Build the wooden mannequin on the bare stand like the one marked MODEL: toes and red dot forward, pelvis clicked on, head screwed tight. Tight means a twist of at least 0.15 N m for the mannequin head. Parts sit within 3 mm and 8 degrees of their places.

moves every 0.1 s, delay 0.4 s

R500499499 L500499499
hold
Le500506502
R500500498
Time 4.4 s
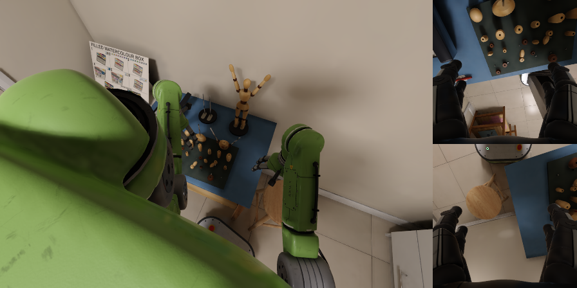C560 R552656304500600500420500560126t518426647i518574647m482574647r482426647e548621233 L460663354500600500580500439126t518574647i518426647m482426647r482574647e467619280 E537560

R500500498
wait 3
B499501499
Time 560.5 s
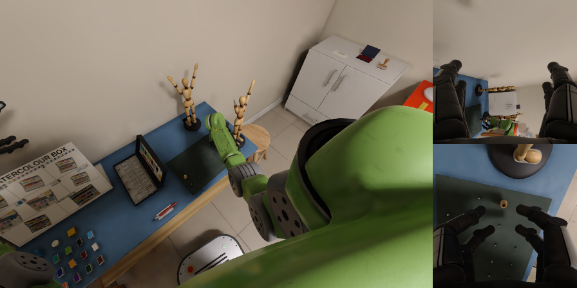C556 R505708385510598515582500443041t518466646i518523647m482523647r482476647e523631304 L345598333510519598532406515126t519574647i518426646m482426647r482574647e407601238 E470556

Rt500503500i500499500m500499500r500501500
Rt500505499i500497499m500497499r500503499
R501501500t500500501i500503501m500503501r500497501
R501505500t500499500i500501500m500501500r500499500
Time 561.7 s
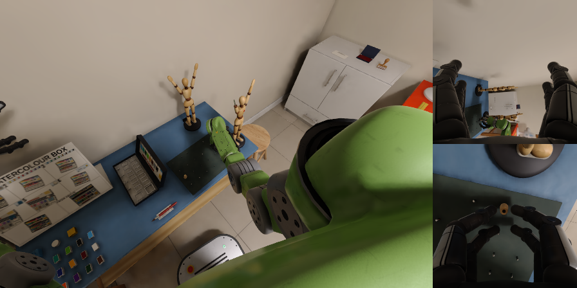C556 R505715386510599514583500444020t518481646i518517646m482517646r482484646e523631307 L345598333510519598532406515126t519574647i518426646m482426647r482574647e407601238 E470556

Rt500505500i500496500m500496500r500504500
Rt500502500i500496500m500496500r500504500
Rt500499500i500501500m500496500r500504500
Rm500496500r500504500
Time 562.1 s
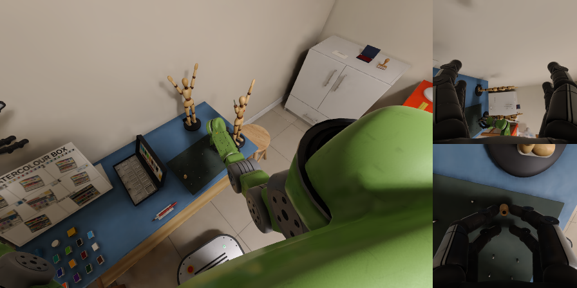C556 R505716386510599514583500444013t518485646i518514646m482514646r482486646e523631307 L345597333510519598532406515126t519574647i518426646m482426647r482574647e407601238 E470556

Rm500496500r500504500
Rm500496500r500504500
Rt500503499i500496499m500498499r500502499
Rt500508497i500490496m500492496r500508496
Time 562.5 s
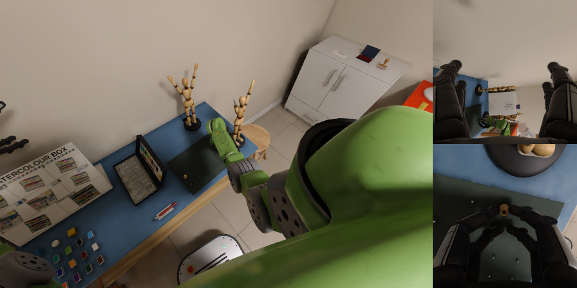C556 R505716386510599514583500444012t518486647i518513647m482510646r482491646e523631307 L345598333510519598532406515126t519574647i518426646m482426647r482574647e407601238 E470556

Rt500512496i500484494m500486493r500514493
Rt500512495i500483493m500485492r500515492
hold
R501495499
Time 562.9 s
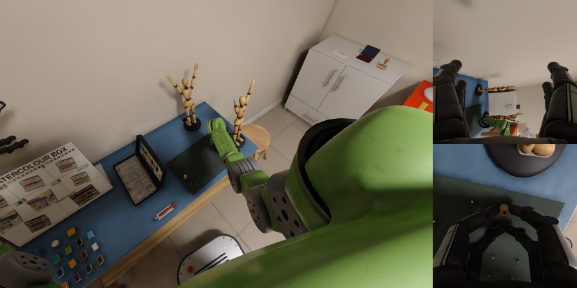C556 R505716386510599514583500444011t518486647i518513646m482507646r482493646e523631307 L345598333510519598532406515126t519574647i518426646m482426647r482574647e407601238 E470556

R501489499501500500500m500486493r500514493
R500479499503501500500
R500469499505503500500
R501455498508508500500
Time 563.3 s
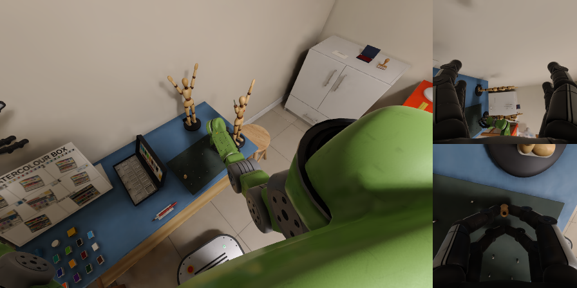C556 R505716386510599514583500444008t518488646i518512646m482505645r482495645e523631307 L345598333510519598532406515126t519574647i518426646m482426647r482574647e407601238 E470556

R501442497510512500500
R501433497512515499500
R501430497513516499500
R500431497513517498500
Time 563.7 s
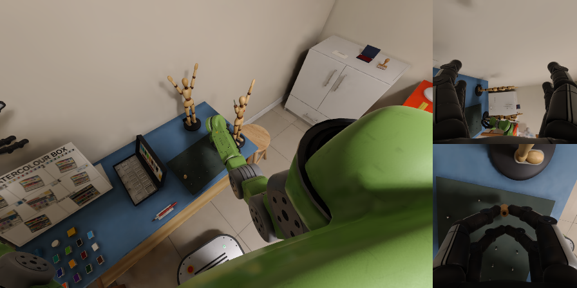C556 R505706386510598519581503442008t518488646i518512646m482505645r482495645e524632303 L345598333510519598532406515126t519574647i518426646m482426647r482574647e407601238 E470556

R500431498512517497500
R500429498511517496500
R500429498509517496500
R500429499505517497500
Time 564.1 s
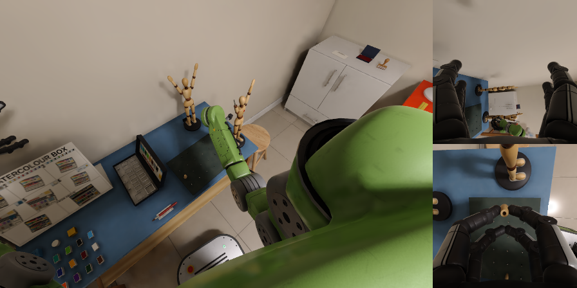C556 R506679385516593534568515428008t518488646i518512646m482505645r482495645e525631294 L345597333510519598532406515126t519574647i518426646m482426647r482574647e407601239 E470556

R501429501501517498500
R502432504499516499500
R504440506498514499500
R507459508499511499500
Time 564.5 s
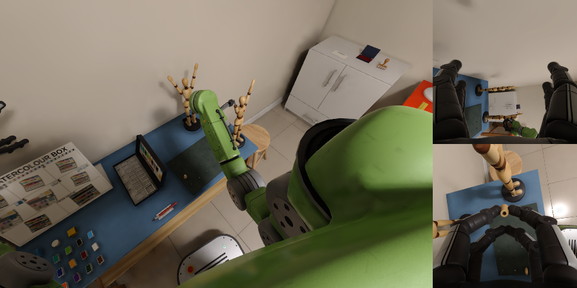C556 R506650384529586542550524417008t518488646i518512646m482505645r482495645e522626294 L345598333510519598532406515126t519574647i518426646m482426647r482574647e407601238 E470556

R509478508499507500500e497476513 Le499501501
R507492505
R504496502500501500500
hold
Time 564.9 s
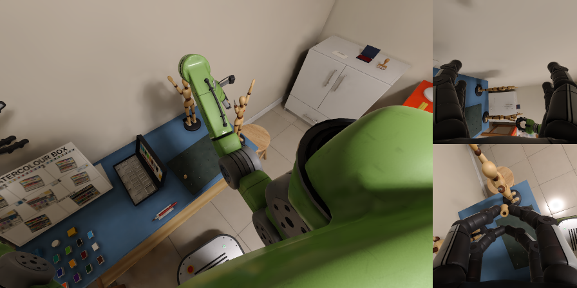C556 R507625386538586534532523408008t518488646i518512646m482505645r482495645e516609304 L345598333510519598532406515126t519574647i518426646m482426647r482574647e407601238 E470556

R501499499
hold
hold
R508500501499500501500
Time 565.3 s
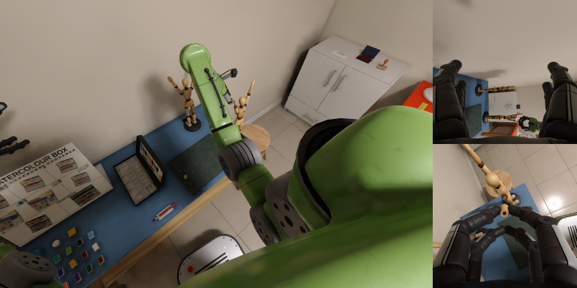C556 R509622388540586532528522407008t518488646i518512646m482505645r482495645e516604307 L345598333510519598532406515126t519574647i518426646m482426647r482574647e407602238 E470556

R513501503499500502500
R513503503499500502500
R507504502
R503503500
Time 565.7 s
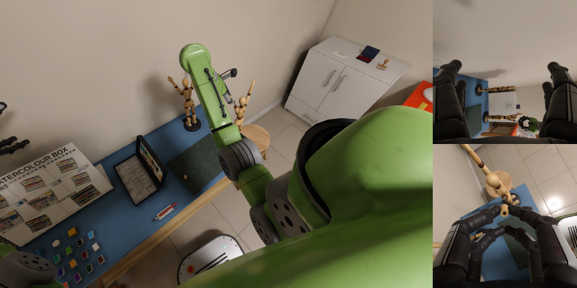C556 R509622388540586532528522407008t518488646i518512646m482505645r482495645e516604307 L345598333510519598532406515126t519574647i518426646m482426647r482574647e407602238 E470556

hold
hold
hold
R502501500
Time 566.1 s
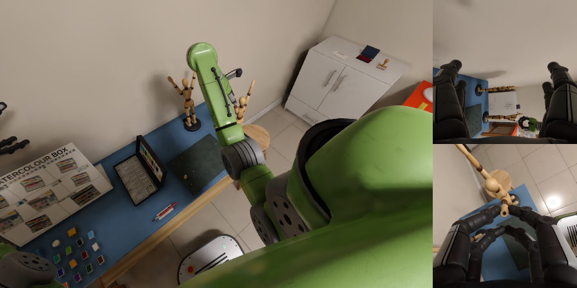C556 R512624389538587531528521406008t518488646i518512646m482505645r482495645e517605308 L345598333510519598532406515126t519574647i518426646m482426647r482574647e407602238 E470556

R502502501
R502503501
R502503501
R502503500
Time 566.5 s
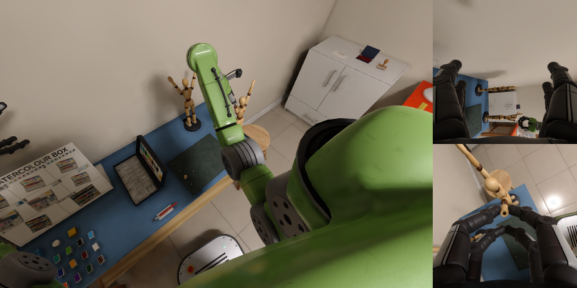C556 R513624389538587531528521406008t518488646i518512646m482505645r482495645e518605308 L345598333510519598532406515126t519574647i518426646m482426647r482574647e407602238 E470556

hold
hold
hold
hold
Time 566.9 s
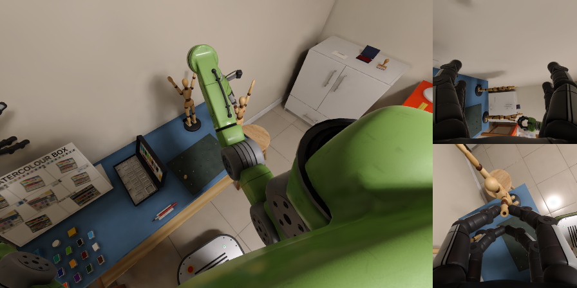C556 R513625390538587531528521406008t518488646i518512646m482505645r482495645e518606308 L345598333510519598532406515126t519574647i518426646m482426647r482574647e407602238 E470556

R504508502
R506516504
R507520505
R506517505
R505513504
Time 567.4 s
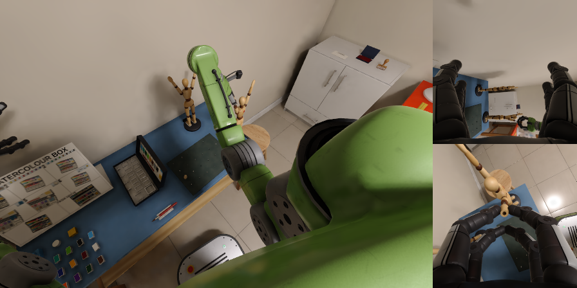C556 R513626390538587531528521406008t518488646i518512646m482505645r482495645e518606308 L345598333510519598532406515126t519574647i518426646m482426647r482574647e407602238 E470556

R503508502
hold
R501501499
hold
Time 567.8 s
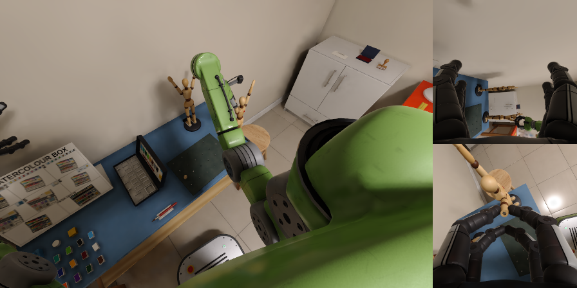C556 R515633392538587531528521406008t518488646i518512646m482505645r482495645e519610308 L345598333510519598532406515126t519574647i518426646m482426647r482574647e407602238 E470556

hold
Rt500509496i500488495m500489495r500511495
Rt500503499i500496499m500496499r500504499
Rt500499500i500501500m500501500r500499500
